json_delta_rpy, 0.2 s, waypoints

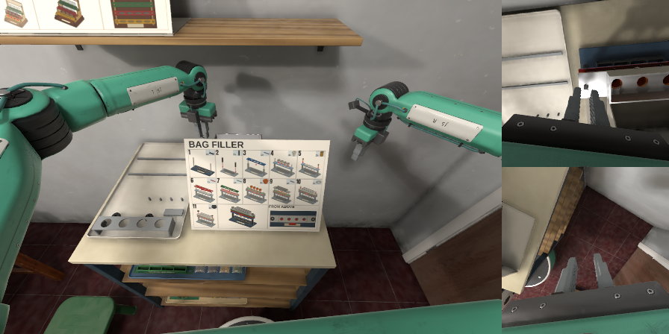R 616 -418 158, 1 0 -100, 53 -85 0, 27. L 743 116 182, 0 0 -100, -37 -93 0, 15. Base. Camera 137 -8 627, 69 -6 -72, -8 -100 0

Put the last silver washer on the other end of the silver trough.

{"right": {"position": {"x": 0.1, "y": -0.1, "z": -0.2}}, "left": {"position": {"x": 0.3, "y": -1.0, "z": -6.4}, "rotation": {"roll": 0.0, "pitch": 0.0, "yaw": 0.1}, "grip": 0.00}}
